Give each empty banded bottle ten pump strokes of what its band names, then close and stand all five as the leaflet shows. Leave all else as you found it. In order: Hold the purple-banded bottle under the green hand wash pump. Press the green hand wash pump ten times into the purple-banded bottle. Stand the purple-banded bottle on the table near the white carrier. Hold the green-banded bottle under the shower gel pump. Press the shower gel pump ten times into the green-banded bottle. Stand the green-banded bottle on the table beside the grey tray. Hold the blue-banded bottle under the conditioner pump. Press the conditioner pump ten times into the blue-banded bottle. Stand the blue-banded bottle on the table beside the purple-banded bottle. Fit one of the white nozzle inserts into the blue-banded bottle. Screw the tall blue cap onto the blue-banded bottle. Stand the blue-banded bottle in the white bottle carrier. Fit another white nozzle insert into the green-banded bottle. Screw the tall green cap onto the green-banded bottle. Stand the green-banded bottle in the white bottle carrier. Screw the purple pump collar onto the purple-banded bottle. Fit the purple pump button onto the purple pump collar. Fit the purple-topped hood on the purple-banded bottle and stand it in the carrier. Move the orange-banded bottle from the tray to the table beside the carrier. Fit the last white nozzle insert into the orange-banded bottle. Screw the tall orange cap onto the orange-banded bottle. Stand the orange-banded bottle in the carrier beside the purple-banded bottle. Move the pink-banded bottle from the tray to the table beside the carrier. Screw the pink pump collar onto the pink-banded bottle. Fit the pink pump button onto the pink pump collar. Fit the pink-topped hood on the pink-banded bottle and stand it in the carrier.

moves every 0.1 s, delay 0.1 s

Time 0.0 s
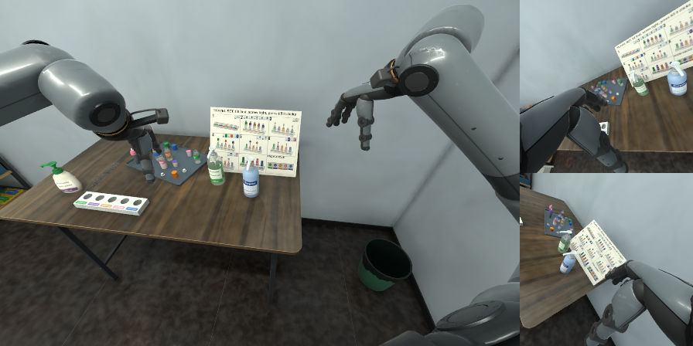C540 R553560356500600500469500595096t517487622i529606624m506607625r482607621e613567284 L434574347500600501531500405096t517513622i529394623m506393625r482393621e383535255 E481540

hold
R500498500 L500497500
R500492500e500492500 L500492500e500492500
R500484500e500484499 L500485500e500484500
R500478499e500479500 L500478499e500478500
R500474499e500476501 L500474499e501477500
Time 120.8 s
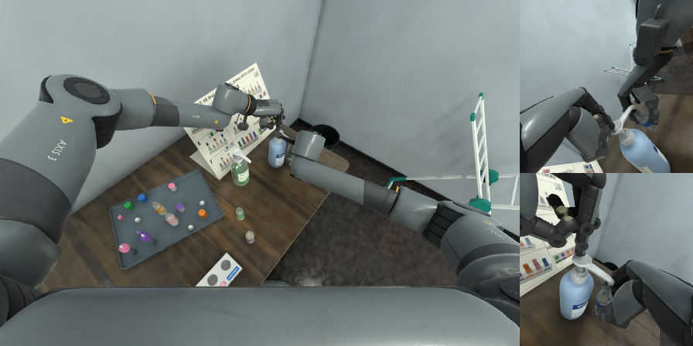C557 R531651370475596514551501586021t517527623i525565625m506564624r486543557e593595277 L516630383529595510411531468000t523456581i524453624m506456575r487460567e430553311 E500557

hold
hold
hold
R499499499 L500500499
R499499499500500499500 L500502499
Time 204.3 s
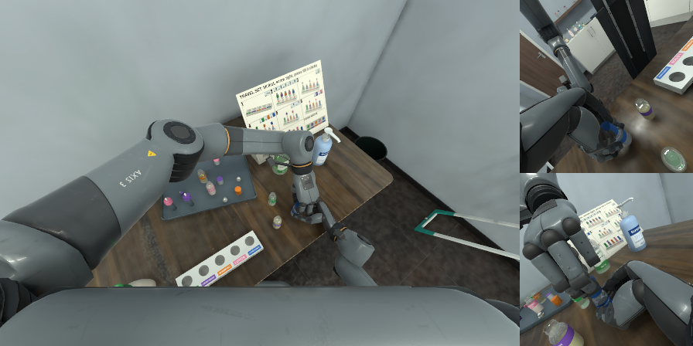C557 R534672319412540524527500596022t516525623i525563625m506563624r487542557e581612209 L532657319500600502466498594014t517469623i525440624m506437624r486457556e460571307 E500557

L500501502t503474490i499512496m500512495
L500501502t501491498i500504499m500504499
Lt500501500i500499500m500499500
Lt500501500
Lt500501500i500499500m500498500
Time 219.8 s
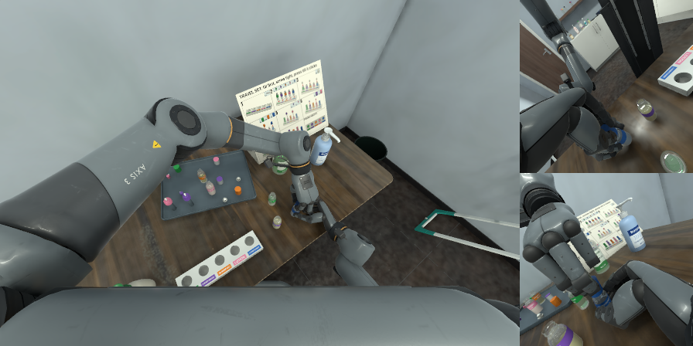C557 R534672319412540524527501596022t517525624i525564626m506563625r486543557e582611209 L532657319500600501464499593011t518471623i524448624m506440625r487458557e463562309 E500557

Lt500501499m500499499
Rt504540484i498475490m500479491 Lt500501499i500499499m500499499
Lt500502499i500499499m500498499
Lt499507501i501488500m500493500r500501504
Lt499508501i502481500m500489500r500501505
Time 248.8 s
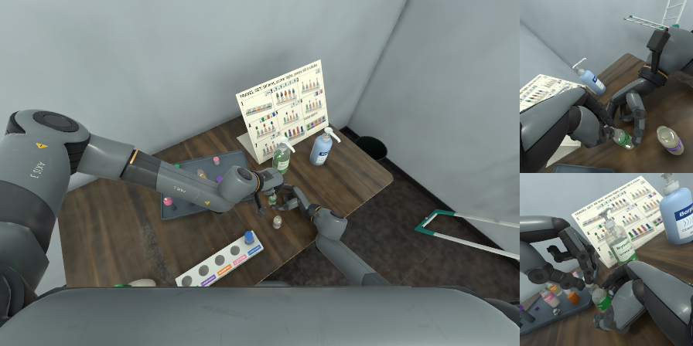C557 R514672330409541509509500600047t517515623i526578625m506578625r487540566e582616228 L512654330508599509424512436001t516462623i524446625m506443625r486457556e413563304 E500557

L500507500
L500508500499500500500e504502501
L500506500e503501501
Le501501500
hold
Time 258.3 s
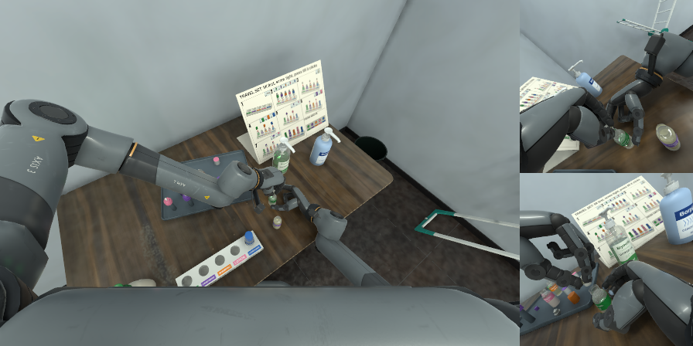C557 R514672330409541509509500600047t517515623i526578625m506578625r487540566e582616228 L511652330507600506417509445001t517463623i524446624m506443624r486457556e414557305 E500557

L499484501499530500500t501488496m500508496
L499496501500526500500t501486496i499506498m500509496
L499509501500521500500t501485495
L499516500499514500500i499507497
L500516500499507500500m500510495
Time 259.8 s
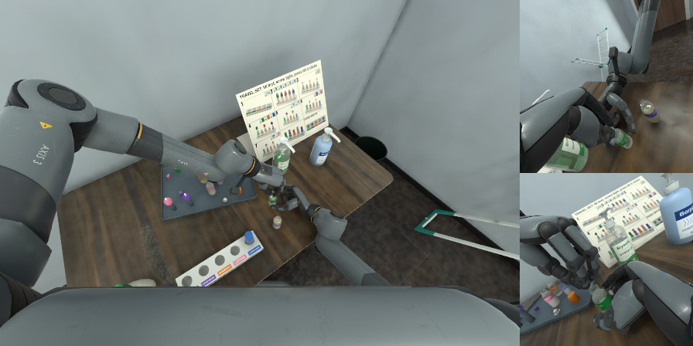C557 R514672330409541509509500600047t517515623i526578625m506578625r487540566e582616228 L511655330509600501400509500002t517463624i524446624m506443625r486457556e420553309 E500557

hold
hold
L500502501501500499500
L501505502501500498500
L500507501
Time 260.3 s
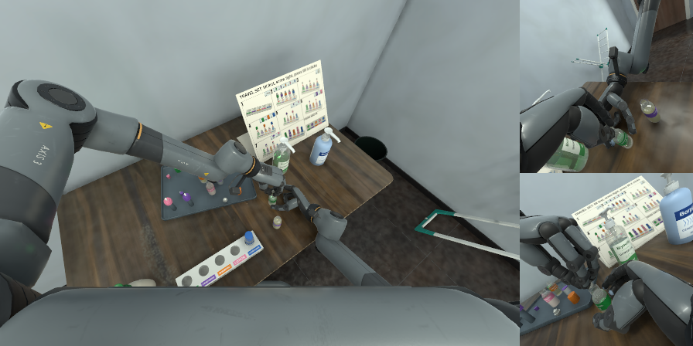C557 R514672330409541509509500600047t517515623i526578625m506578625r487540566e582616228 L511655330509600501400509500002t517463624i524446624m506443625r486457556e419554308 E500557

L500507500
hold
hold
hold
L500504500
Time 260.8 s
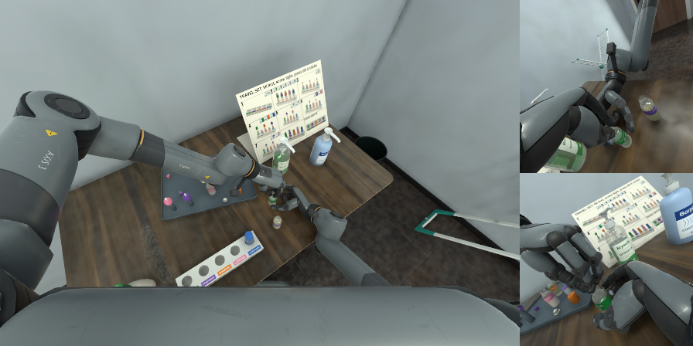C557 R514672330409541509509500600047t517515623i526578625m506578625r487540566e582616228 L511658331511599501401511500002t517463624i524446624m506443625r486457556e419557308 E500557

L500508500
L500511500t500489496
L499514500t501487495m500508496
Lt501484494i500505498m500507497
R501501502 Lt502483494i500506498
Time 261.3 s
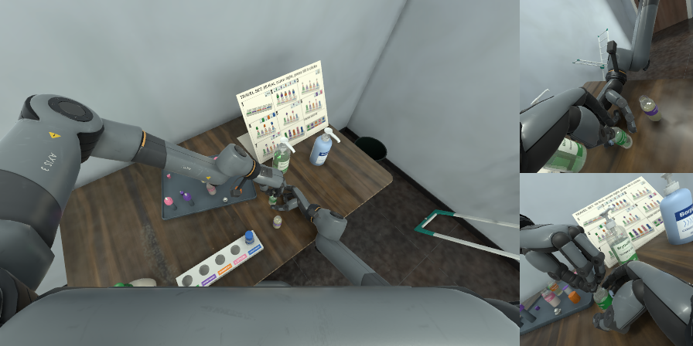C556 R514672331409541509509500600047t517515623i526578625m506578625r487540566e582616230 L512659332511599502401511500001t517463623i524447623m506444624r486457556e420559309 E500557

L499509500
R501501502 L498504499
L499500500
L499496500
L500495499
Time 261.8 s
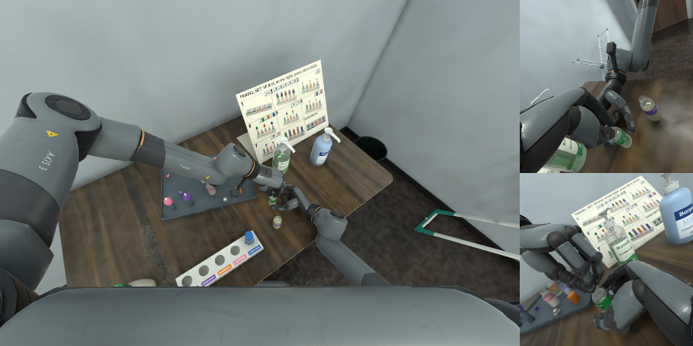C557 R514672330409541509509500600047t517515623i526578625m506578625r487540566e582616228 L512658331511599502401511500001t517462623i524446624m506443624r486457556e419558308 E500557

Lt501490497i500505498m500507497
L499499500
hold
hold
hold
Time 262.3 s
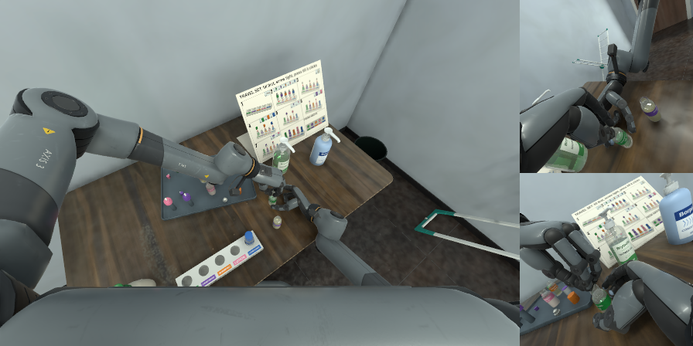C557 R514672330409541509509500600047t517515623i526578625m506578625r487540566e582616228 L511657331511599501401510500001t517463623i524446624m506443625r486457556e419556308 E500557

hold
hold
hold
hold
hold
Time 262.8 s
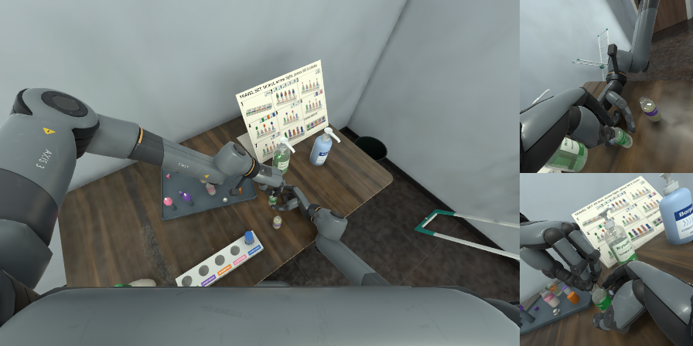C557 R514672330409541509509500600047t517515623i526578625m506578625r487540566e582616228 L511657331510599501401510500001t517463623i524446624m506443625r486457556e419556308 E500557

hold
hold
hold
hold
hold
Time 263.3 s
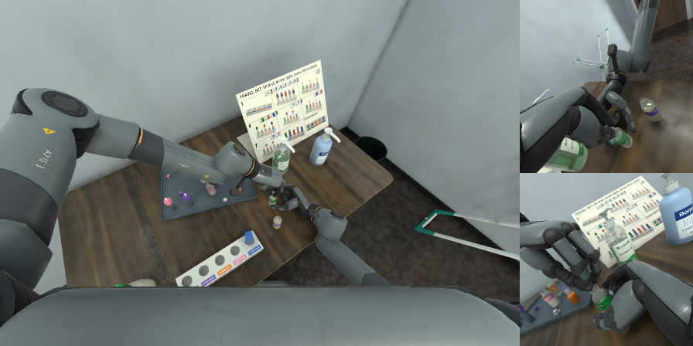C557 R514672330409541509509500600047t517515623i526578625m506578625r487540566e582616228 L511657331510599501401510500001t517463623i524446624m506443625r486457556e419556308 E500557

L501500500
hold
hold
hold
hold
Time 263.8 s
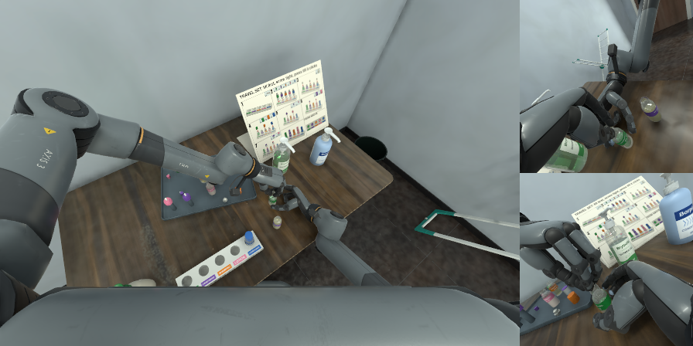C557 R514672330409541509509500600047t517515623i526578625m506578625r487540566e582616228 L512657331510599501401510500001t517463623i524446624m506443625r486457556e419556308 E500557

hold
hold
L499500500
hold
hold
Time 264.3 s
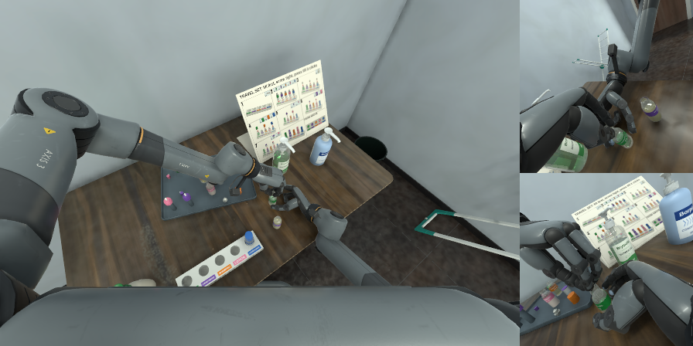C557 R514672330409541509509500600047t517515623i526578625m506578625r487540566e582616228 L511657331510599501401510500001t517463623i524446624m506443625r486457556e419556308 E500557

hold
hold
hold
hold
hold
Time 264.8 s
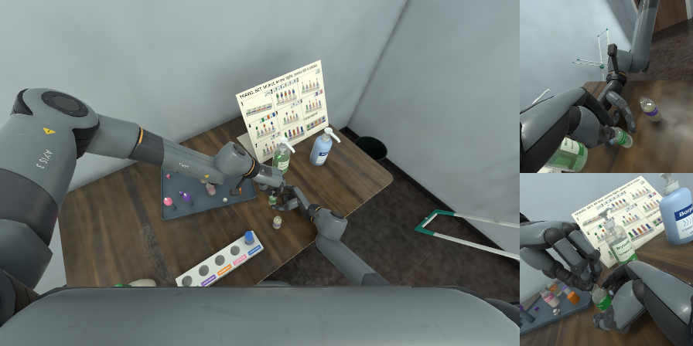C557 R514672330409541509509500600047t517515623i526578625m506578625r487540566e582616228 L511657331510599501401510500001t517463623i524446624m506443625r486457556e419556308 E500557

hold
hold
hold
hold
hold
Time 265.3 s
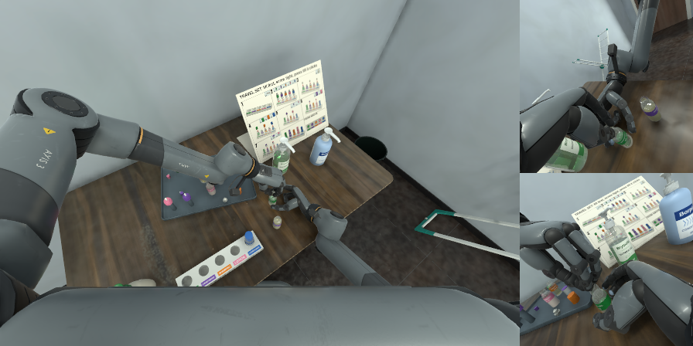C557 R514672330409541509509500600047t517515623i526578625m506578625r487540566e582616228 L511657331510599501401510500001t517463623i524446624m506443625r486457556e419556308 E500557

hold
hold
L500493500
L500485500
L500480500500497500500
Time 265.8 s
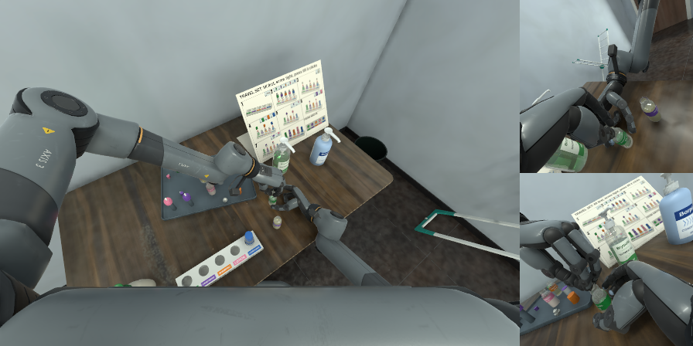C557 R514672330409541509509500600047t517515623i526578625m506578625r487540566e582616228 L511656331511599501401511500001t517463623i524446624m506443625r486457556e419555308 E500557

L499479501500493500500
L493489505500490500500
L486502510500487500500
R499500500 L477514517500480500500
L467521525500474500500
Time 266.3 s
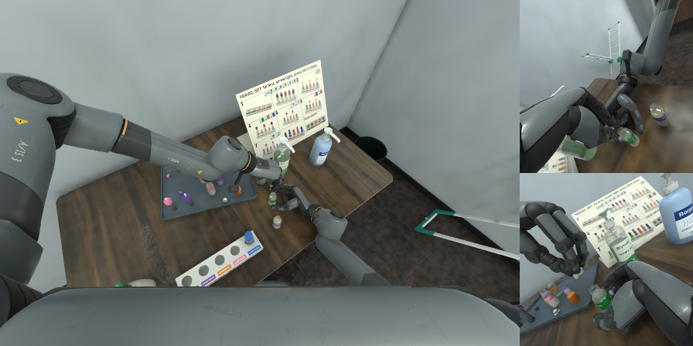C557 R514672330409541509509500600047t517515623i526578625m506578625r487540566e581616229 L508649333510599503402510485001t517463623i524446624m506443625r486457556e414550307 E500557

L461525529500469500500
L458527531501466500500t501487496i500506498m500508496e478535477
L459527530501467500500t501486495m500509496
L463525528501470500500t501485495i499507498
L473520521501477501500
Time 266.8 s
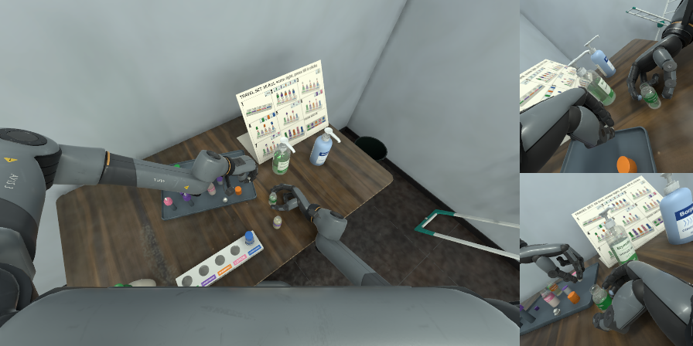C557 R514672330409541509509500600047t517515623i526578625m506578625r487540566e582616228 L488662349507599508426510433001t517463623i524446624m506443625r486457556e402567296 E500557

R501500500 L483516514501483501500m500510495
L493514507501489500500
L499513502500493500500
L500512500t501488496i500505498m500509496
L500509500t501490497i500504498m500508496
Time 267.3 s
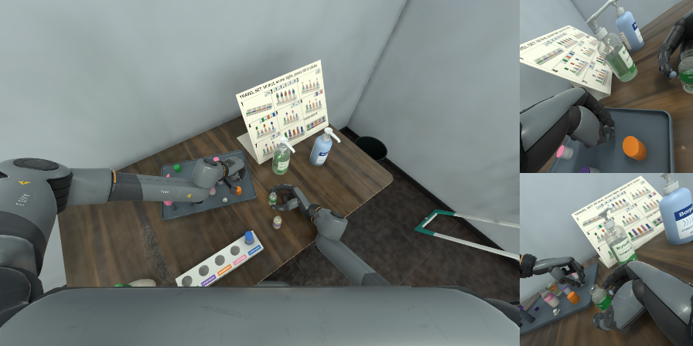C557 R514672330409541509509500600047t517515623i526578625m506578625r487540566e582616228 L479672356504599509449510415001t517462623i524447624m506443625r486457556e402577291 E500557

L500505500
R499500500 L499502499t501489496
Lt501487496i500505498m500508496
Lt502486495i499506497m500509495
Lt502486495i499507497m500510495
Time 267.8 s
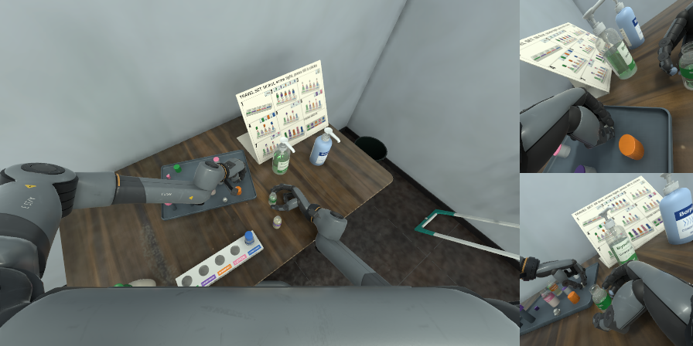C557 R514672330409541509509500600047t517515623i526578625m506578625r487540566e582616229 L479674356504599510449510414001t517462623i524446624m506443625r486457556e402579290 E500557

hold
L500502500500500500500
hold
Lt501489496i500505498m500507496
Lt500496499i500502499m500503499
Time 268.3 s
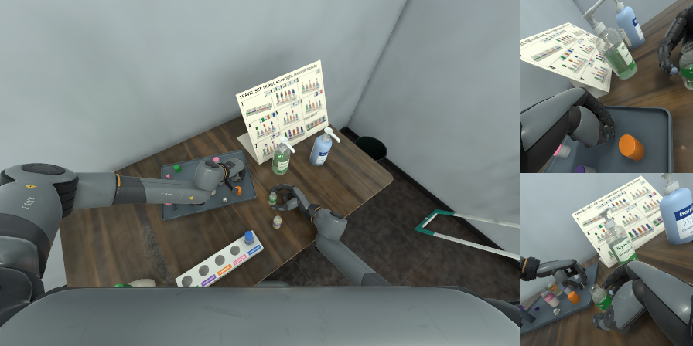C557 R514672330409541509509500600047t517515623i526578625m506578625r487540566e582616229 L479674356504599510449511414001t517462623i524446624m506443625r486457556e402579290 E500557

Lt500501500i500499500m500499500
Lt500501500
Lt500502500i500498500m500498500
Lt500503500i500497500m500497500
Lt500506500i501493500m500494500r500501502
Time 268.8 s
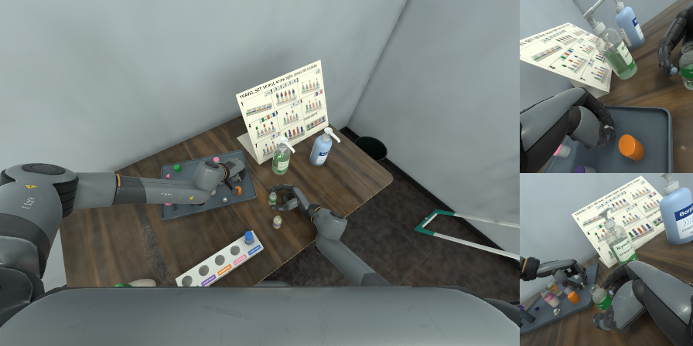C557 R514672330409541509509500600047t517515623i526578625m506578625r487540566e582616229 L479674356504599510449510414004t517464623i524445624m506442625r486457556e402579290 E500557

Lt500509500i501489500m500491500r500501505
Lt500508500r500503506
Lt500503500i500496501m500498500r500502506
L500498500r500501505
L500491500
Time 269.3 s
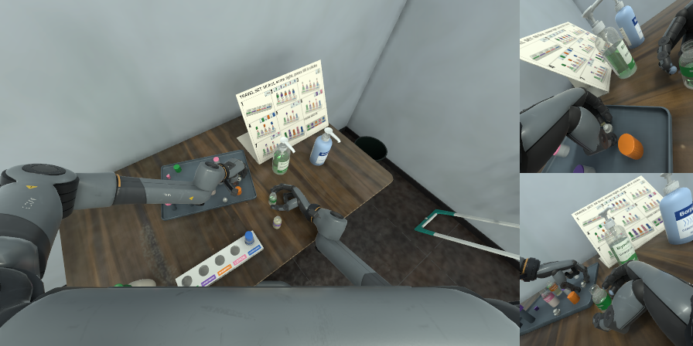C557 R514672330409541509509500600047t517515623i526578625m506578625r487540566e582616228 L479674356504599510449510414023t517473623i525433624m506433624r487460563e403579290 E500557

L499485500m500501500r500500502
L498482498500504500500e493481505
L497482494500509501500
L490487485500514501500
L483494474501519501500
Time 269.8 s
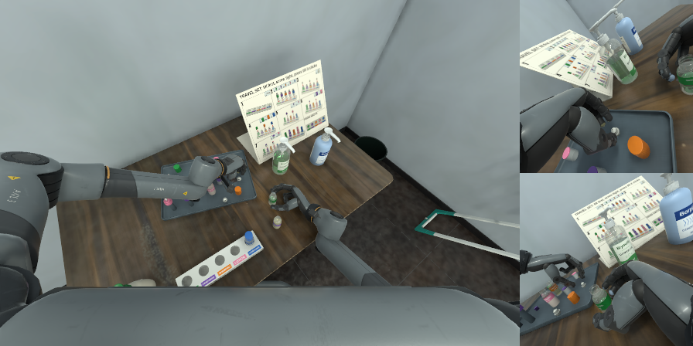C557 R514672330409541509509500600047t517515623i526578625m506578625r487540566e582616228 L478667355504599510444510418022t517472623i525434625m506434624r487460566e399571292 E500557

L476498463501523500500
L473498459500525500500
L479499467500520501500
L487500480500513501500
L495500491499507500500
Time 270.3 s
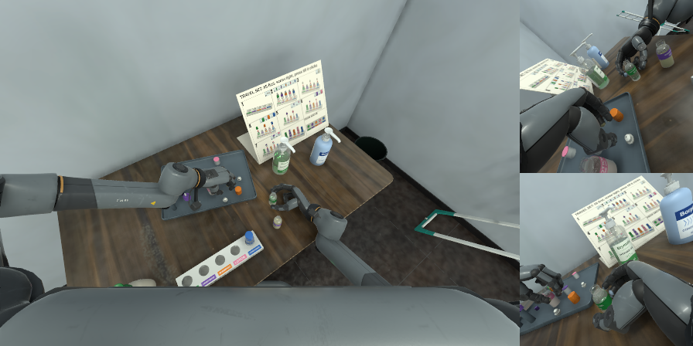C557 R514672330409541509509500600047t517515623i526578625m506578625r487540566e582616229 L467664338506599510416510446022t517472623i525434625m506434624r487460566e387566281 E500557

R501500500
L500500500500500500500
hold
hold
hold
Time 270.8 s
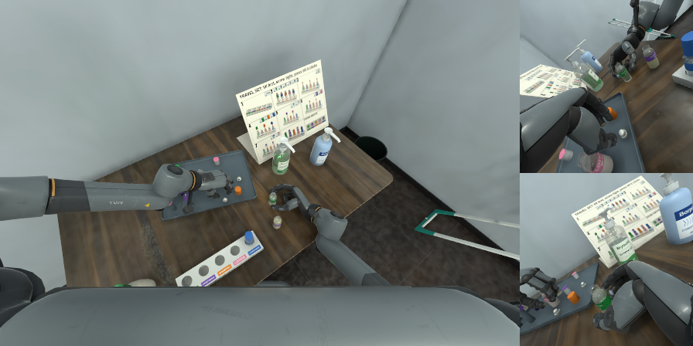C557 R514672330409541509509500600047t517515623i526578625m506578625r487540566e582616228 L465664335506599510413510451022t517472623i525434625m506434624r487460566e385565279 E500557

hold
hold
hold
hold
L500500500
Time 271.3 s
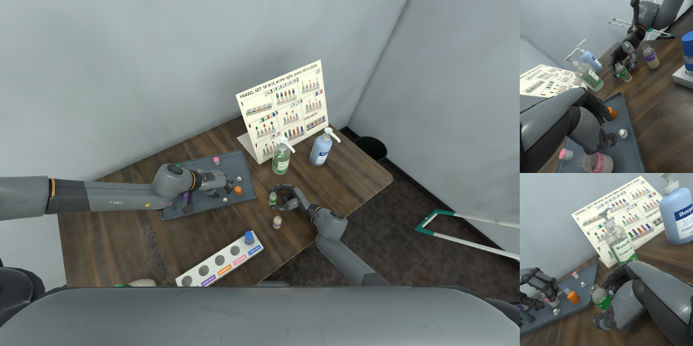C557 R514672330409541509509500600047t517515623i526578625m506578625r487540566e582616228 L465664335506599510413510451022t517472623i525434625m506434624r487460566e385565279 E500557

hold
L500504498
L501509495
L501513495
L501518496
